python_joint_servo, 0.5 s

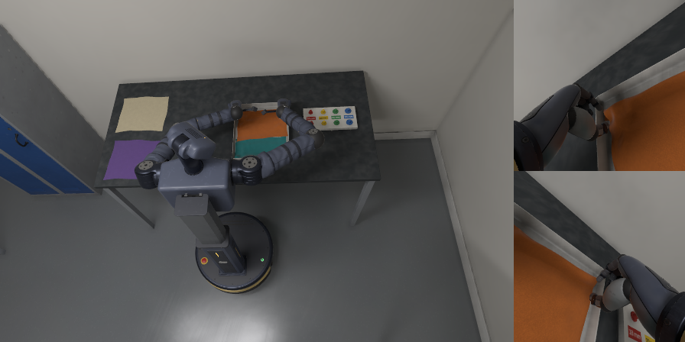R joints 78 62 -102 92 36 -36 65, 627 -363 64, 18 -4 -98, 98 -2 18, 15, tips 15 26 124, 15 68 126, 7 44 74, -10 40 66, -22 40 59. L joints 68 -8 -86 61 21 -79 85, 632 -113 67, 16 4 -99, -97 -16 -16, 14, tips 15 -26 124, 15 -68 125, 6 -43 74, -10 -40 66, -21 -39 60. Torso joints 749. Base. Camera -626 -380 1734, 46 9 -88, 1 -100 -9
right.servo_j([1.361, 1.077, -1.785, 1.613, 0.620, -0.631, 1.127])
right.gripper.move(0.015)
right.move_thumb(0.015, 0.026, 0.124)
right.move_index(0.015, 0.068, 0.126)
right.move_middle(0.007, 0.044, 0.074)
right.move_ring(-0.010, 0.040, 0.066)
right.move_little(-0.022, 0.040, 0.059)
left.servo_j([1.180, -0.143, -1.508, 1.058, 0.365, -1.375, 1.482])
left.gripper.move(0.014)
left.move_thumb(0.015, -0.026, 0.124)
left.move_index(0.015, -0.068, 0.125)
left.move_middle(0.006, -0.043, 0.074)
left.move_ring(-0.010, -0.040, 0.066)
left.move_little(-0.021, -0.039, 0.060)
torso.move(0.749)
base.move(0.000, 0.000, 0.000)

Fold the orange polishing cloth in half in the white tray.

right.servo_j([1.480, 1.094, -1.851, 1.669, 0.932, -0.730, 0.937])
right.move_thumb(0.015, 0.026, 0.125)
right.move_little(-0.021, 0.040, 0.059)
left.servo_j([1.224, -0.064, -1.502, 1.201, 0.573, -1.352, 1.345])
left.move_thumb(0.015, -0.027, 0.124)
left.move_index(0.015, -0.067, 0.125)
left.move_middle(0.006, -0.044, 0.074)
torso.move(0.751)
